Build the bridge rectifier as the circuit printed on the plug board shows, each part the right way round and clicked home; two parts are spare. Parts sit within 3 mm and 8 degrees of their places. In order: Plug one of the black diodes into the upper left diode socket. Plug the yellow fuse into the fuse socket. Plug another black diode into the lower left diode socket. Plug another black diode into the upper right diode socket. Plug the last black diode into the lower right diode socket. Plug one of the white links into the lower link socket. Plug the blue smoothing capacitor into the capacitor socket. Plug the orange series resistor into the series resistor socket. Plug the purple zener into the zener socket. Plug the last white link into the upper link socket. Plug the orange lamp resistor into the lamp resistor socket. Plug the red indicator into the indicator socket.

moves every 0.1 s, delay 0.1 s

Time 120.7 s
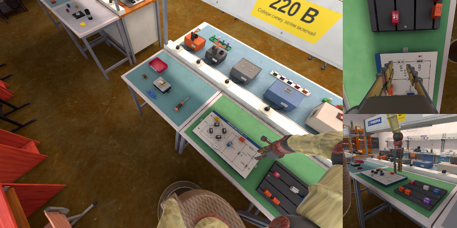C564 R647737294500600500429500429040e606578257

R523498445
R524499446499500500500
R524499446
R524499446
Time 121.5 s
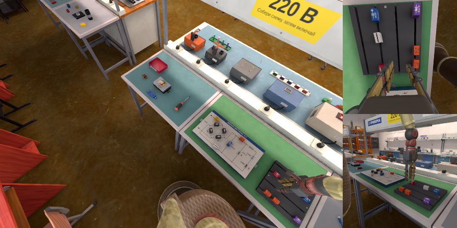C563 R667737250500600501429500430040e620576231

R524499446
R523500446500501500500
R523501448
R521505454
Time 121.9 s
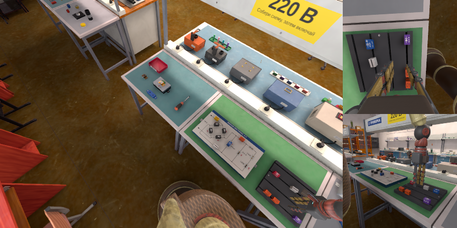C563 R678737228500600501428500430040e625578217

R517509462
R510511474
R506510486
R502507495
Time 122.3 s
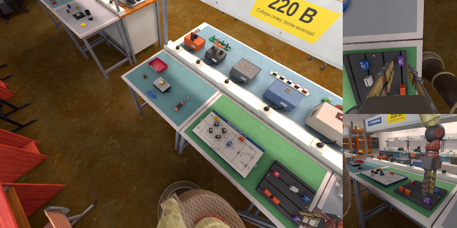C563 R685741212499600501428500431040e630583208

R500503499499500499500
hold
hold
hold
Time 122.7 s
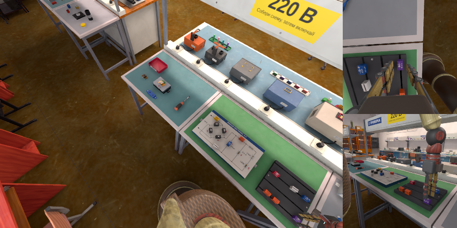C563 R686744210500600500428500431040e631585207

hold
R498499501
hold
R497498501
hold
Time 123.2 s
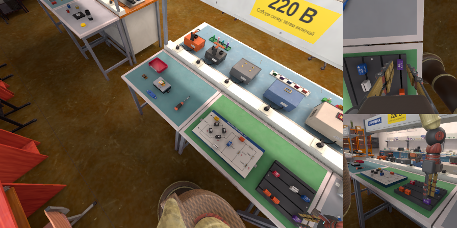C563 R686744210500600500428500431040e631585207

hold
hold
R499503500
R499509500
R499514500
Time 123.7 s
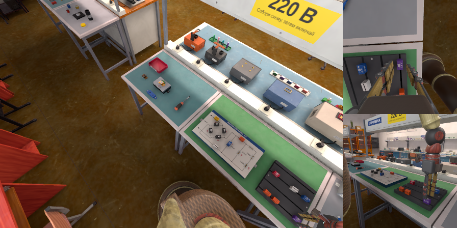C563 R686744210500600500428500431040e632585207

R499515500500500500460
R498512500
R499506500
R498502500
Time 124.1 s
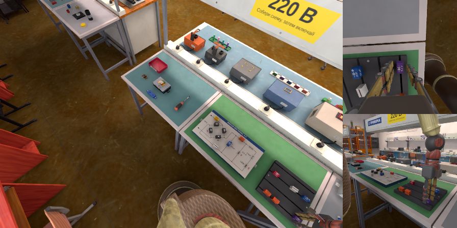C563 R686750210499600500428500431040e634590207

hold
hold
hold
hold
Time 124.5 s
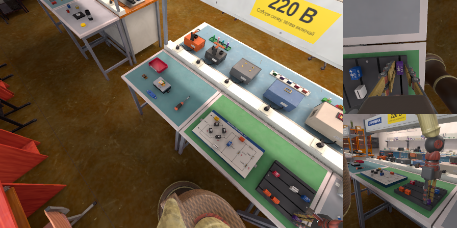C563 R686751210500600500428500431026e634591207

hold
hold
hold
R499493500
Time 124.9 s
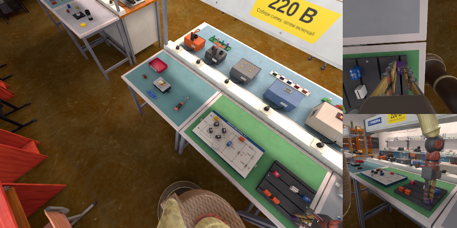C563 R686751210500600500428500431019e634591207

R499486501
R499474501
R497466502500498500500
R495465507500494500500
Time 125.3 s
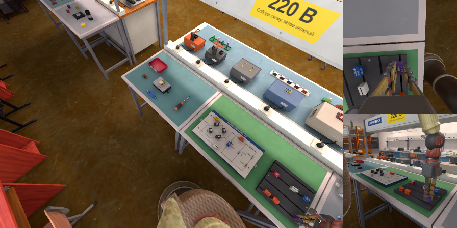C563 R685747210500600500428500431019e632587207

R489472515500489500500
R482482526500484500500
R476490536500482500500
R471496543500481501500
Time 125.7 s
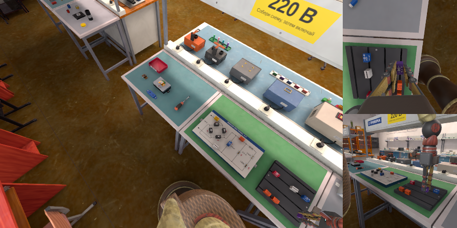C563 R682735217501600500439501421019e626577211

R469498546500480501500
R469498546501480500500
R468498545501481500500
R468498545501481500500
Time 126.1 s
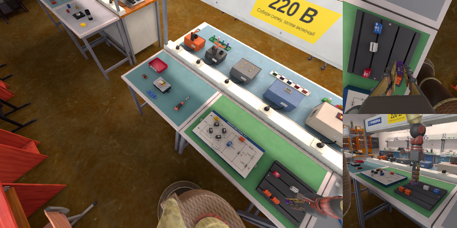C563 R670735234500600499464499407019e620574222

R468498546501481501500
R469498546501481501500
R470498546501480500500
R469499546501480500500
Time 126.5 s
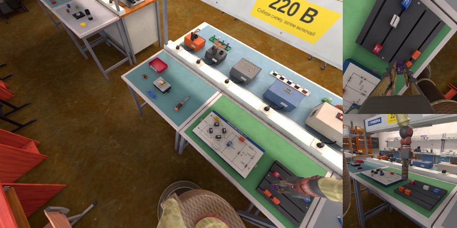C563 R657734253500600500490500400019e614572234

R468499546501481501500
R469498546501481501500
R470498546501480500500
R470499545501480500500
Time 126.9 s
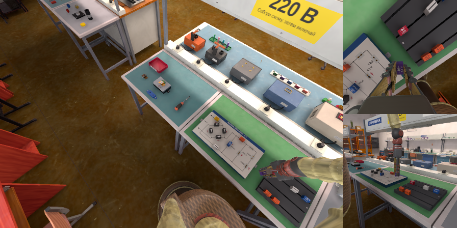C564 R644734273500600499519499402019e606571246

R470499545501481501500
R471500545501481501500
R472503543501481501500
R476510536501481501500
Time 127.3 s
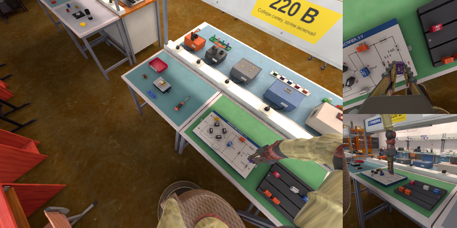C564 R631734292500600499545499411019e598572257

R481516528501482501500
R489520516501485500500
R495519507501489500500
R499512501501494500500
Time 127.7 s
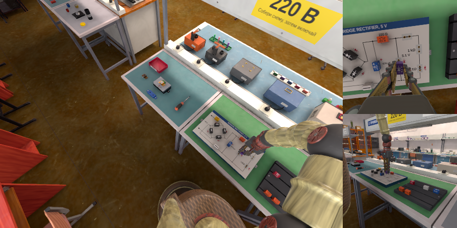C564 R623741303500600499566499425019e594578266

R499506499501497500500
hold
hold
hold
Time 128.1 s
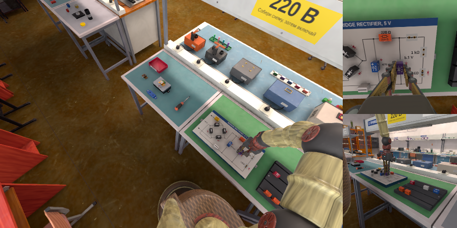C564 R622745304500600500571500430019e595581268

hold
hold
hold
R501499497
hold
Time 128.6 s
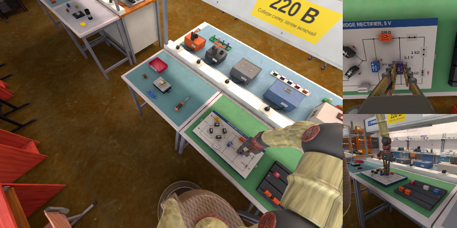C564 R622745304500600500571500429019e595581268

hold
hold
R500500498
R501503498500501500500
R501506498
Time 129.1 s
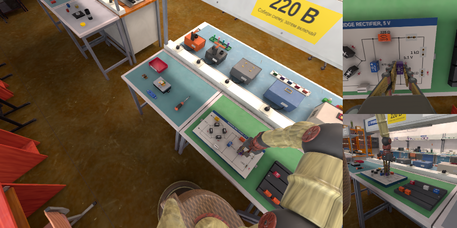C564 R623745304500600500571500429019e595582268

R500506499
R499508498
R500511498
R500513498
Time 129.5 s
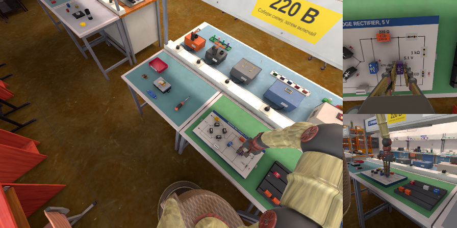C564 R623748304500600500570500429019e596584269

R500511497
R500510497
R500512497
hold
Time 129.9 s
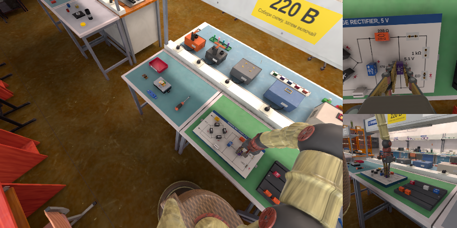C563 R624750305500600500570500429019e598586271

R500513497
hold
hold
R500514496
R499515496
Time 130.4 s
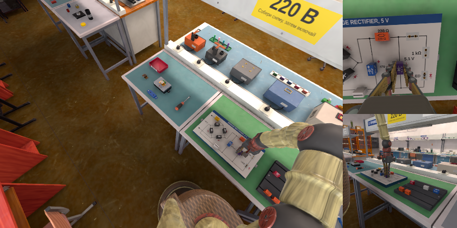C563 R624750306500600500570500429019e599587272

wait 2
R500507497
R500500498
R500498498
R500496499
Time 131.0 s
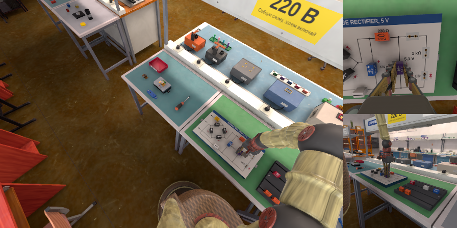C564 R623750304500600500570500429019e597586270

hold
hold
R500498499500500500513
R500500499
R500501499
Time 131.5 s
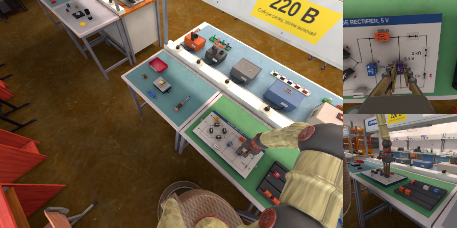C564 R623750304500600500570500429019e597586270

hold
hold
R500500498
hold
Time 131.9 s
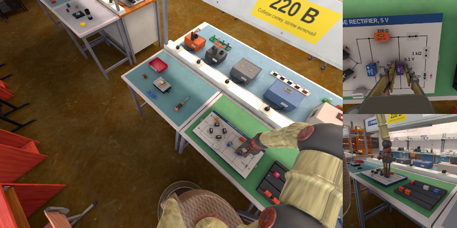C564 R623751304500600500570500429031e597586270

hold
hold
hold
hold
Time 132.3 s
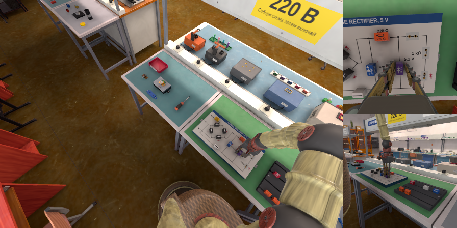C564 R623751304500600500570500429032e597586270

R500493499
R500485499
R502474498501502500500
R505468494500506500508
R514470488500511500500
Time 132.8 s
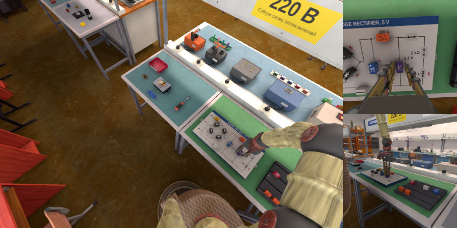C564 R623746303500600500570500428032e595582267

R522479481500516500500
R531489475500520500500
R537496470499521500500
R540499468499520500500
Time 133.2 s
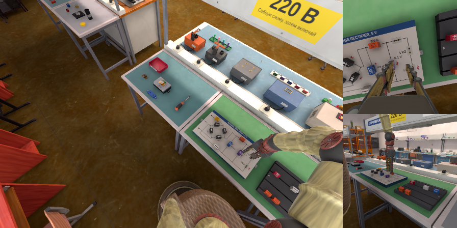C564 R632737297500600501553501415040e599575260

R541499468500520500500
R540498467500520499500
R539498467499520499500
R539498468499520499500
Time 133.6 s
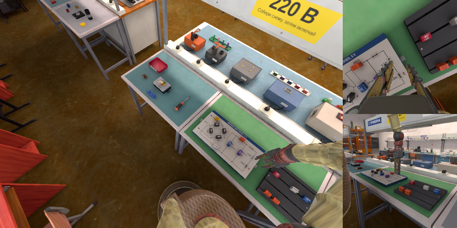C564 R649737284499600501526501403040e608577252

R540499468500521499500
R541499467500521500500
R541498467500520500500
R540499467499520499500
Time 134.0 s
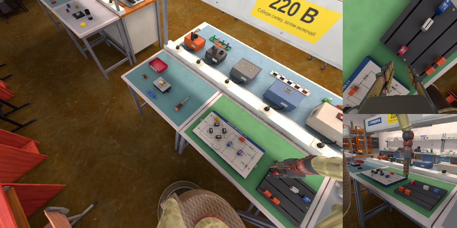C564 R666737272499600501496501400040e617579243

R540499468499520499500
R540499469499520499500
R539501469500520499500
R534506472500520499500
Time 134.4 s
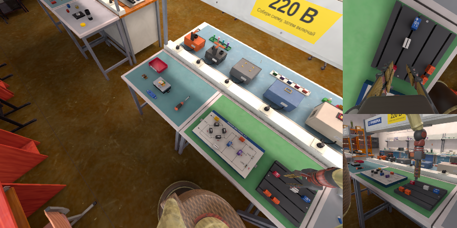C563 R683737259499600500467500405040e625583235

R528510476499520499500
R518511484499517499500
R511510492499513499500
R503506498500507499500
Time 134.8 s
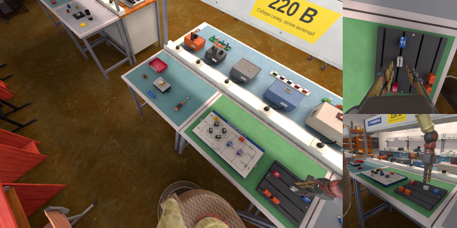C563 R695741249499600500443500418040e632590229

R499503500500503499500
Re506504502
hold
hold
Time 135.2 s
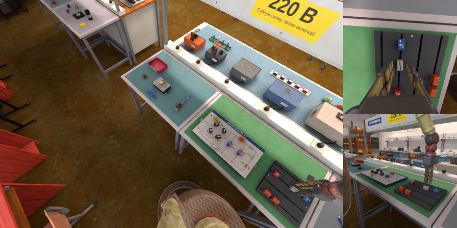C563 R696743248500600500437500422040e633592229

hold
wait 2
R497498501
hold
hold
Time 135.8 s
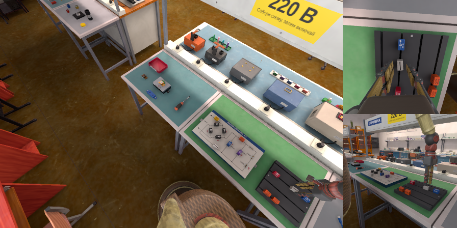C563 R696743248500600500437500422040e633592229

hold
R499503500
R498509500
R498515500
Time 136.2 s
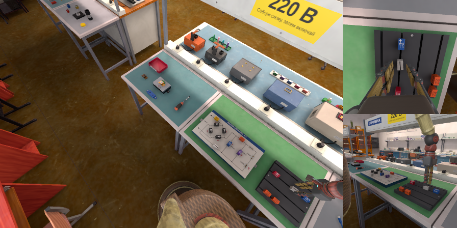C563 R696745249500600500437500422040e633592229

R499516500500500500460
R499512500
R499507500
hold
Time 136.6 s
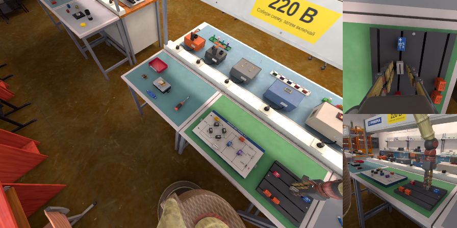C563 R696751249500600500437500422040e635598230

hold
hold
hold
hold
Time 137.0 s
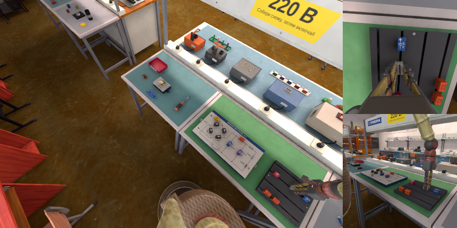C563 R696751249500600500437500422020e636598230

R499493500
R498486500
R499474500
R497466501
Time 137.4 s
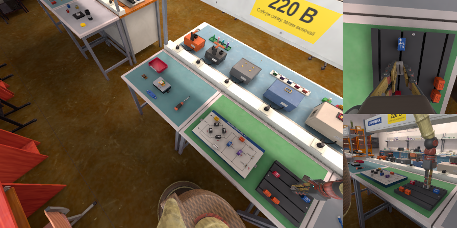C563 R695748249500600500437500422019e634596230

R494465507
R488472515500501501500
R480482527
R473490536500502500500
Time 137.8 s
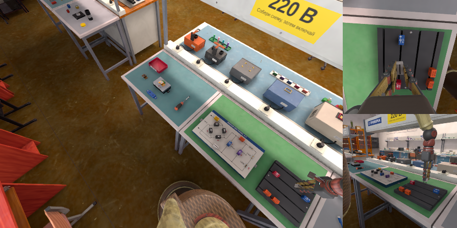C563 R693736253500600500437500423019e630586231

R467496542499502500500
R464498545500502500500
R464498546
R464498545501502500500
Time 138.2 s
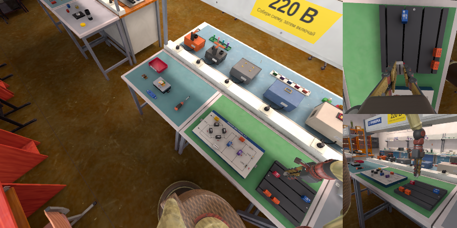C564 R679735270501600500435500424019e623582240

R465498544
R465499544500502501500
R465499545500502501500
R465499545
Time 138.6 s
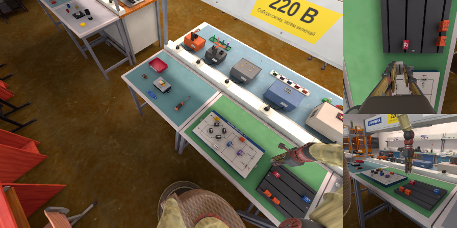C564 R665735289500600499433500426019e615581251

R466500544501502500500
R467503541
R472509534501502500500
R479515526501502501500
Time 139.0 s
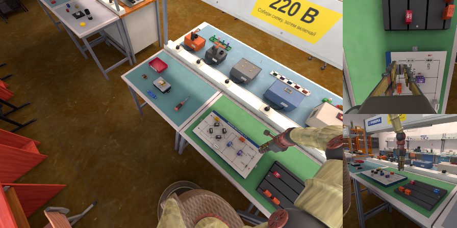C564 R651736307501600499431500428019e607582262

R487519516
R494519507501501500500
R498513501
R499505499
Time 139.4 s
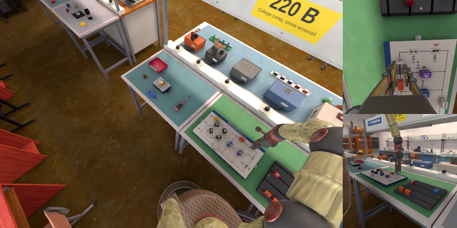C564 R646744313500600499429500429019e605588268

R499500499
hold
hold
hold
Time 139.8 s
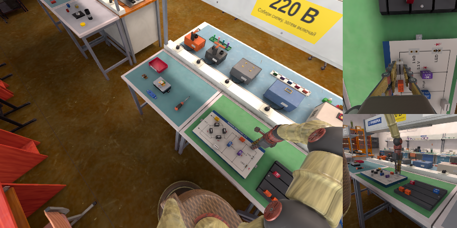C564 R646745313500600500429500429019e605589269

hold
R500498498
R501498497
R501498497
hold
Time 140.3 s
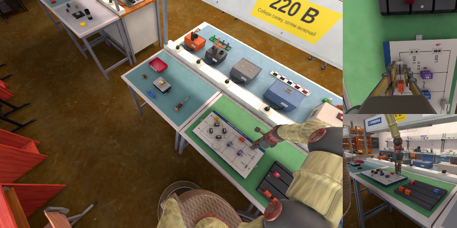C564 R646745313500600500429500429019e606589269

hold
R500500498
R500503497
R500505497
R500506498
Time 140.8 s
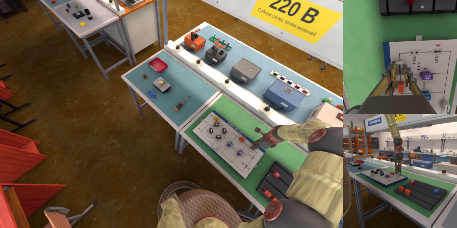C564 R646746313500600500429500429019e606590269

R500507499
R499510497
R499512497
R499513497
